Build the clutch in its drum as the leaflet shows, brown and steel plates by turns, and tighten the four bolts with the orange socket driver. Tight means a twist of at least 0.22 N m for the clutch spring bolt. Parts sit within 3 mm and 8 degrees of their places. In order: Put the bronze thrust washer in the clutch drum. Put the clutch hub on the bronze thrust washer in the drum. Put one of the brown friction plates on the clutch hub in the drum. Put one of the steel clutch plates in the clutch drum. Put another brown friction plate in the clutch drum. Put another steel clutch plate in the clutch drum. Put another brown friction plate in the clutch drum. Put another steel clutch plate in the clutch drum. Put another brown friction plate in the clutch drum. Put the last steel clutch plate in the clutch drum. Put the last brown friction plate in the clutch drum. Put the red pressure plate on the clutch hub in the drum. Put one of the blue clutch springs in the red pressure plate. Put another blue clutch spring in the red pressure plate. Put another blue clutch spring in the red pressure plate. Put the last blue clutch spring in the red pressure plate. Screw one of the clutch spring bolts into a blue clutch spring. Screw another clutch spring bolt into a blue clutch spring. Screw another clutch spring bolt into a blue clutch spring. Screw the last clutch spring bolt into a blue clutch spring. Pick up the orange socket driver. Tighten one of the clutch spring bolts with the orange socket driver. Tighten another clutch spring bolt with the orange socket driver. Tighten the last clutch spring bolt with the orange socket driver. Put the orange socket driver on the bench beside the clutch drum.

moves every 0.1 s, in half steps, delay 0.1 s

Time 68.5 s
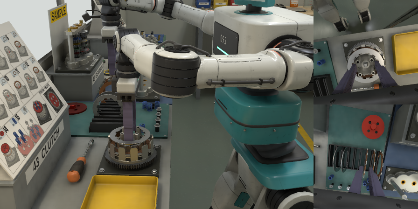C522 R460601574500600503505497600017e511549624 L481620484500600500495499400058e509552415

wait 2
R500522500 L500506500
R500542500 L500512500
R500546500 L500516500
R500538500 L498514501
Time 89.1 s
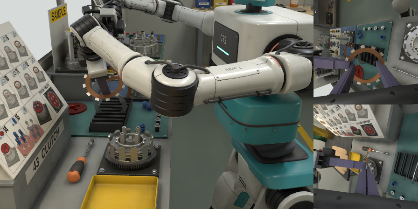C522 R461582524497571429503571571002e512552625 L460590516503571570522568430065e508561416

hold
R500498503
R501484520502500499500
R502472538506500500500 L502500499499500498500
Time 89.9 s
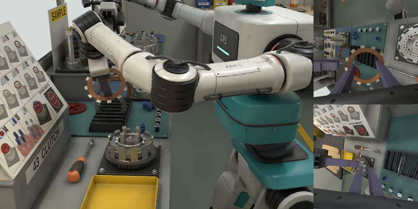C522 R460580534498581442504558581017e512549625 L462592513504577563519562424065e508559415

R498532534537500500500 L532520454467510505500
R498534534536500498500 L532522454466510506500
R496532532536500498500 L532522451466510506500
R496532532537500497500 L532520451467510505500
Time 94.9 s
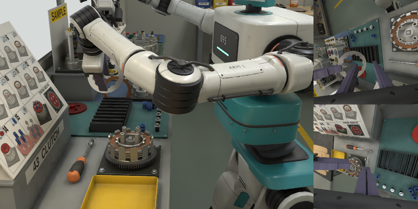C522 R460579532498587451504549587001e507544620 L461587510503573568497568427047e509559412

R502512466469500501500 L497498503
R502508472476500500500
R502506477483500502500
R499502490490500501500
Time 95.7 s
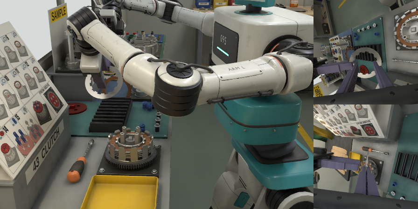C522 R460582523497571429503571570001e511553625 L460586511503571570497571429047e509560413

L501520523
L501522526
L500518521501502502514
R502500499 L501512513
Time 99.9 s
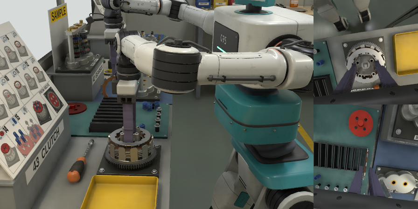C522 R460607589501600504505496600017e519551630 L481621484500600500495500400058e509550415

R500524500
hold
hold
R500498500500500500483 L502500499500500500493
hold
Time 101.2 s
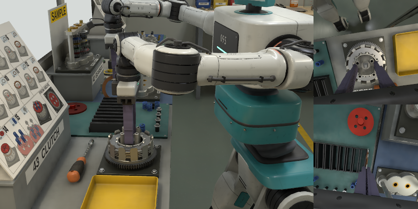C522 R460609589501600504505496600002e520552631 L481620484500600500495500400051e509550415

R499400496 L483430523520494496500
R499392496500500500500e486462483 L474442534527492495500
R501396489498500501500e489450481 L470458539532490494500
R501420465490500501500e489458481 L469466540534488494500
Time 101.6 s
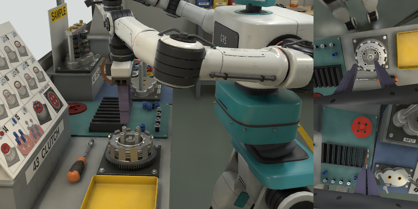C522 R460588588500600503504497600002e517546628 L477606489502599514499514401054e510547413

R500448439479500500500e490476485 L468464539534488494500
R500478421469500501500e495494494 L468464539533490495500
R501498409464500502500e498506501 L467464542533488495500
R501508406464500502500 L467464542534488494500
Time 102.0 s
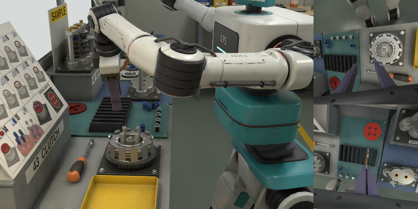C522 R460575576500599489504511599002e515540625 L471598498505592538509538408054e510551412

R501512406464500502500 L468462539533490495500
R500512405463500500500 L468464536531490497500
R501512404463500500500 L471466533530490495500
R501514404463500503500 L477476525523492496500
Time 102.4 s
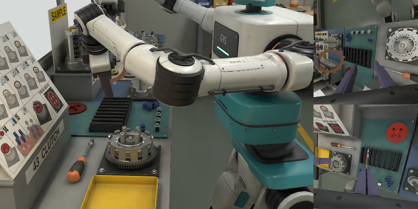C522 R460577555499593463504537593002e514543625 L463590507504580560518559421054e509555412

R501514404463500503500 L483482517517494498500
R501514409464500502500 L492490509
R502514416467502502500
R500510433474500501500
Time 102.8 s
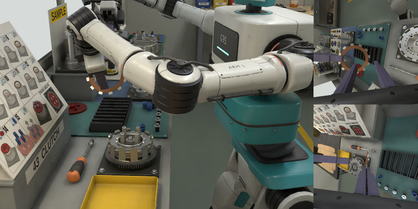C522 R460580534497580440503560580002e513549625 L460585511503571570523568430054e509559413

R500508455482500500500 L501500502
R500506476489500499500
hold
hold
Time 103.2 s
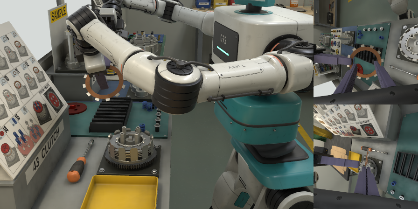C522 R461582524497571430503570571002e512552625 L460585511503571570523568430054e509558413

hold
L502510511
L501522523
L500524527
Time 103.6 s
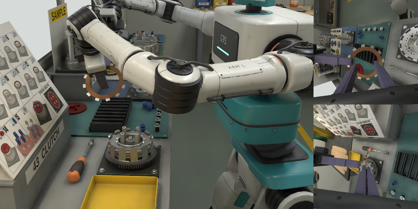C522 R461582524497571429503571571002e512552625 L460586512503571570523568430054e509559413

L498520523500500500514
L501512513
hold
hold
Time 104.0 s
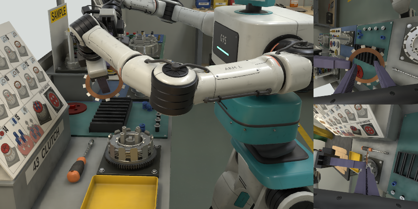C522 R461582524497571429503571571002e512552625 L460591517503571570523568430054e508561416

hold
hold
R500500500500500500515
hold
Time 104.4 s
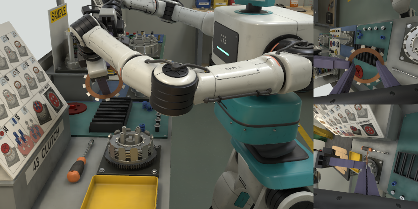C522 R461582524497571429503571571002e512552625 L460591516503571570523568430065e508561416

hold
hold
R500498503
R499482520
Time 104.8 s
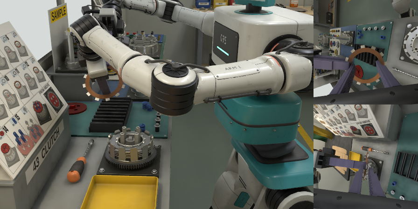C522 R461582524497571429503571571017e512552625 L460590516503571570522568430065e508561416

R494472539503500500527 L502502499500502500500
R475496559514500501500 L509506489493504501500
R453528570526500499500e485486486 L516512476481506503500
R440548574531500499500e475484477 L524516463474508504500
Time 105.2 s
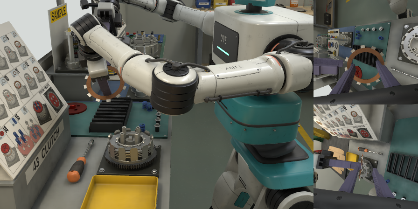C522 R457580534497576435503566575044e513551626 L461591515504574567521565427065e508560416

R437554574533500498500e471488472 L530520455470510505500
R438558572534500500500e468490469 L533522453467510505500
R437558571534500500500 L532520454466510506500
R435558572534500500500 L530520452466510506500
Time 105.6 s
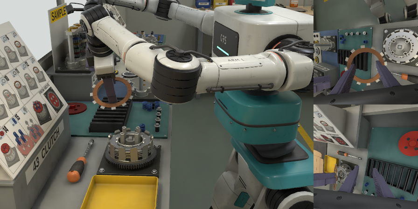C522 R443592550499589455504545589044e507549620 L468596505505588548513547413065e509554414

R435558572534502500500 L532522451467510505500
R435556572535502501500 L532522451467510505500e504468502
R437556574535500501500 L530520452466512506500
R437556574534500500500 L532520454466512506500
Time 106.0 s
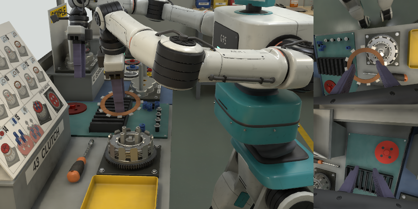C522 R429604566500598478504522597044e499548611 L475601494503597524504524403065e510547413

R440560568533500501500 L532526454467510505500
R455568549525500502500 L524540463474508504500
R471576531517500501500 L516554476483506502500
R485566516 L508554488492502499500
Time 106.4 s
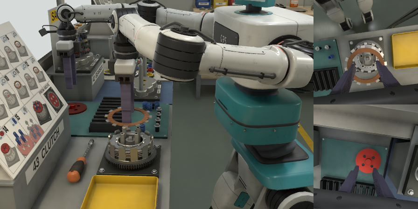C522 R419617579501600498504502600044e491551600 L480608485499600502496502400065e510544415

R495548504 L503546497
R500524500 L503538500
R499508498 L501532502
L500518500
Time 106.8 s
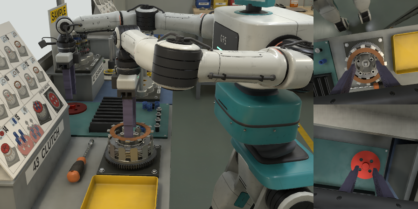C522 R418626580500600500504500600044e490556598 L481618484500600500495500400065e509548415

L500506500
hold
hold
R500516500 L499506498
R500532500 L499512498
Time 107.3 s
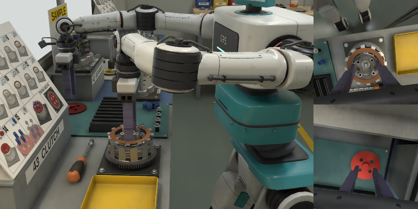C522 R417626580500600500504500600044e490556598 L481620484500600500496500400065e509550415

R500538500 L500516500
R500534500 L500512500500500500490
R500530500 L500506500500500500490
R500524500500500500475 L500498500500500500490
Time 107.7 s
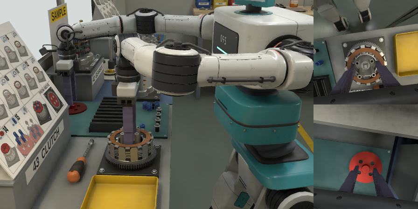C522 R417634580500600500504500600044e490559597 L481623484500600500496500400065e509551414

R500514500 L500472500
R500500500 L500446500500498500490
R500474500 L501438492505488496465
R502446499e504468507 L503444482509478489500e516476476
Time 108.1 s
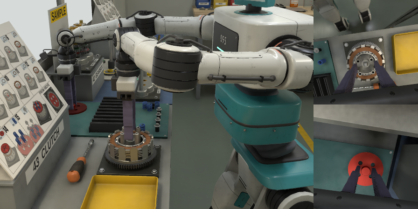C522 R417637580500600500504500600027e490561597 L481617484500600500496500400054e509548414

R511424485 L502460477511472488500
R525420471 L500478476512470487500
R540440449 L500488476514470485500
R556464430 L500488476512468487500
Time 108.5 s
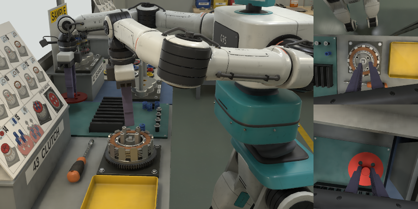C522 R420623577500600500504500600027e491553600 L481608480507599509516508402020e513546408

R562478422 L499488477512468487500
R564482421 L500488479512468487500
R564482421 L500488476511468485500
R562482419e499482493 L499488477512468487500
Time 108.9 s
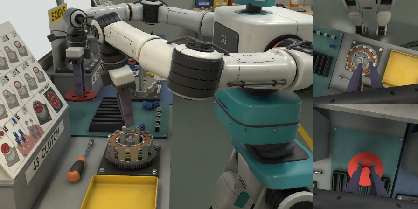C522 R433617560500600500504500600027e494549604 L481605475514597521541514410020e517548401

R562482419 L499488477512468487500
R562484419 L499486477514470485500
R562484419 L497486479514470485500
R564482421 L496488477512468487500
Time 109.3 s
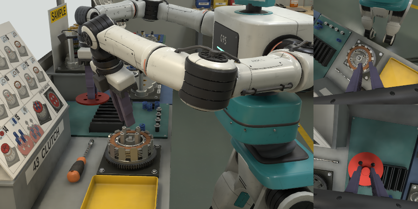C522 R446613543500600500505500600027e493546601 L481602470518592534563516424020e522550394

R564482421 L497486476512468487500
R562484419 L499486477512468487500
R561484418e486480454 L496488477512470487500
R560484419e487476445 L496488477512470487500
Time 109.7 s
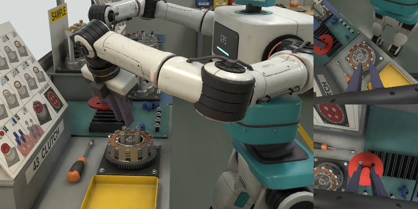C522 R460609525500600500505500600027e490543594 L480599465517586547581515443020e528553388

R554490416 L496486477512468487500e532500475
R550494411 L496484477512468487500
R545496408 L493486477512468487500
R541500406 L495488476512470487500
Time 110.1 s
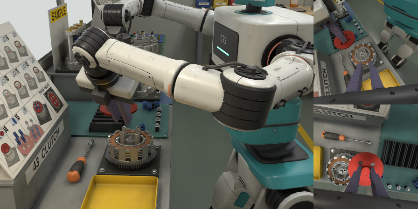C522 R472607506500600500504500600027e487539579 L479596459513580559593510466020e535554383

R535504412 L495486476512470487500
R531508423 L496488480511472488500
R519520452 L495492485509480492500
R508530482 L496492490506486495500
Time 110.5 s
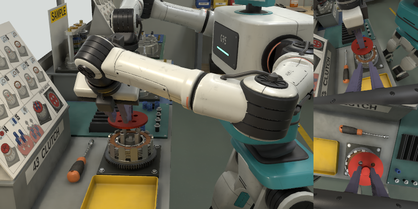C522 R480608487501600501505499600027e485539562 L478593454506573568599502489020e541555378

R502522499 L498496494503492497500
L500498500502498499500
hold
R500498500 L500500500
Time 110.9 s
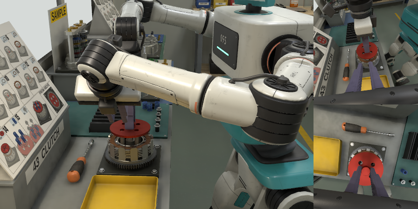C522 R481612484500600500504500600027e485541560 L477592453503571571600500495020e544556377

hold
R500504500
R500508500
R500510500
R500510500
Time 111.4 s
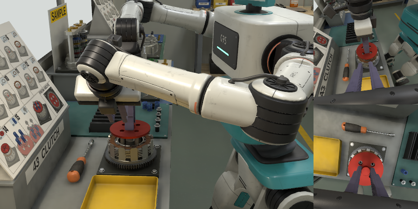C522 R481613484500600500504500600027e485542559 L477592453504571571600500495020e543556377

R500512500
R500510500
R500510500
R500510500
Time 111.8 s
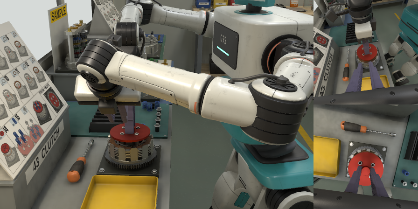C522 R481616484500600500504500600027e485543559 L477592453504571571600500495020e543556377

R500510500
R500510500
R500510500
R500510500
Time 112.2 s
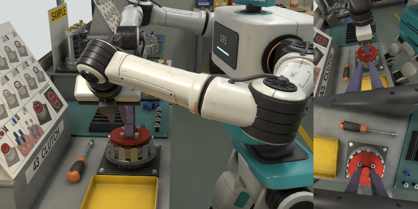C522 R481618484500600500504500600027e484545559 L477592453504571571600500495020e543556377

R500510500
R500508500
hold
hold
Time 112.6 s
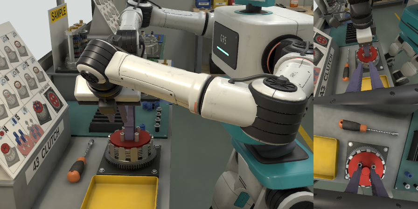C522 R481621484501600500504500600027e484546559 L477592453504571571600500495020e543556377

R500500500500500500510
R500500500500500500508
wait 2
R500496500
R500476500
